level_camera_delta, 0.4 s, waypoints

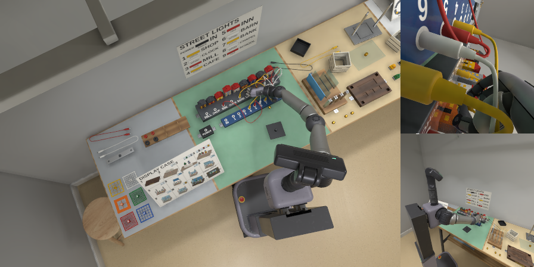R 137 1620 722, -50 56 66, -86 -20 -48, 1, tips 15 29 90, 15 47 92, 6 38 53, -9 36 47. Base. Camera 1687, -9 96 27, 100 9 0

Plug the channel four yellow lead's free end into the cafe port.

R500502501500500500499t503522486i505480484m500501499r500500500 B500500500
